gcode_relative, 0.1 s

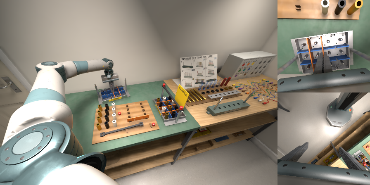R 443 -275 329, 0 0 -100, 0 100 0, 128. L 550 664 44, 0 0 -100, -86 50 0, 3. Base. Head 37 39. Camera 122 52 606, 62 47 -63, 60 -80 0

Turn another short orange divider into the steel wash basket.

T2 G91 G1 X-0.2 Y0.4 Z1.3 A0.0 B0.0 C0.0 S12.7
